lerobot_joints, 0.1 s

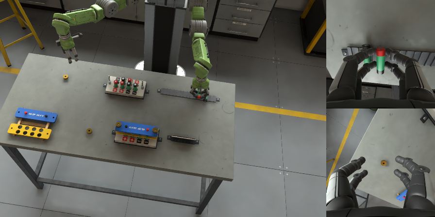R joints 34 7 79 26 122 145 50, 487 -469 156, 0 0 -100, 79 61 0, 68, tips 18 -42 146, 18 42 147, -18 42 147, -18 -42 147. L joints 9 -4 67 41 129 128 -145, 537 288 42, 0 9 -100, 1 -100 -9, 15, tips 18 16 146, 18 -16 145, -18 -15 146, -18 16 146. Torso joints 747. Base. Camera 1629 131 1548, -54 -2 -84, -14 99 6
{"right_j1.pos": 33.9, "right_j2.pos": 6.6, "right_j3.pos": 79.3, "right_j4.pos": 25.7, "right_j5.pos": 122.1, "right_j6.pos": 145.3, "right_j7.pos": 50.3, "right_grip.pos": 54, "right_thumb_x.pos": 18.4, "right_thumb_y.pos": -42.2, "right_thumb_z.pos": 146.5, "right_index_x.pos": 18.4, "right_index_y.pos": 41.7, "right_index_z.pos": 146.5, "right_middle_x.pos": -18.4, "right_middle_y.pos": 41.7, "right_middle_z.pos": 146.5, "right_ring_x.pos": -18.4, "right_ring_y.pos": -41.7, "right_ring_z.pos": 146.6, "left_j1.pos": 8.6, "left_j2.pos": -4.4, "left_j3.pos": 66.8, "left_j4.pos": 40.8, "left_j5.pos": 129.3, "left_j6.pos": 127.8, "left_j7.pos": -144.7, "left_grip.pos": 12, "left_thumb_x.pos": 18.4, "left_thumb_y.pos": 15.6, "left_thumb_z.pos": 145.8, "left_index_x.pos": 18.4, "left_index_y.pos": -15.7, "left_index_z.pos": 145.5, "left_middle_x.pos": -18.4, "left_middle_y.pos": -15.3, "left_middle_z.pos": 145.8, "left_ring_x.pos": -18.4, "left_ring_y.pos": 16.0, "left_ring_z.pos": 145.8, "t1.pos": 746.5, "forward.pos": 0.0, "left.pos": 0.0, "turn_left.pos": 0.0}

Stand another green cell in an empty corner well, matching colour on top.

{"right_j1.pos": 34.0, "right_j2.pos": 6.5, "right_j3.pos": 79.3, "right_j4.pos": 25.8, "right_j5.pos": 122.2, "right_j6.pos": 145.3, "right_j7.pos": 50.3, "right_grip.pos": 54, "right_thumb_x.pos": 18.4, "right_thumb_y.pos": -42.0, "right_thumb_z.pos": 145.7, "right_index_x.pos": 18.4, "right_index_y.pos": 42.0, "right_index_z.pos": 146.6, "right_middle_x.pos": -18.4, "right_middle_y.pos": 42.0, "right_middle_z.pos": 146.6, "right_ring_x.pos": -18.4, "right_ring_y.pos": -42.0, "right_ring_z.pos": 146.6, "left_j1.pos": 8.4, "left_j2.pos": -4.6, "left_j3.pos": 74.3, "left_j4.pos": 37.9, "left_j5.pos": 124.0, "left_j6.pos": 135.6, "left_j7.pos": -150.1, "left_grip.pos": 0, "left_thumb_x.pos": 18.4, "left_thumb_y.pos": 3.3, "left_thumb_z.pos": 140.4, "left_index_x.pos": 18.4, "left_index_y.pos": 2.2, "left_index_z.pos": 138.5, "left_middle_x.pos": -18.4, "left_middle_y.pos": 2.6, "left_middle_z.pos": 137.7, "left_ring_x.pos": -18.4, "left_ring_y.pos": -3.1, "left_ring_z.pos": 137.6, "t1.pos": 746.6, "forward.pos": 0.1, "left.pos": 0.1, "turn_left.pos": 0.0}
